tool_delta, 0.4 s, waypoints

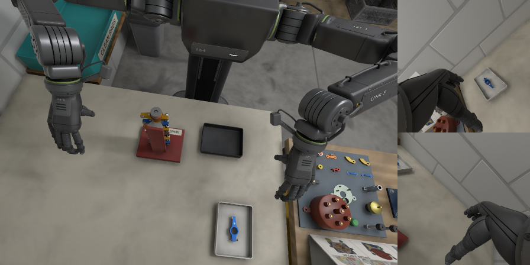R -227 490 199, 0 100 0, -9 0 -100, 81, tips 13 -10 103, 18 89 104, 3 90 105, -11 90 102, -24 88 86. L 256 495 101, 0 100 0, 9 0 100, 81, tips 13 10 103, 18 -89 104, 3 -90 105, -11 -90 102, -24 -88 86. Base. Camera 748, 10 91 39, 99 -11 0

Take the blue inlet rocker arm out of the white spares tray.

R498499500500500500500 L501501500500500500500 B508524492
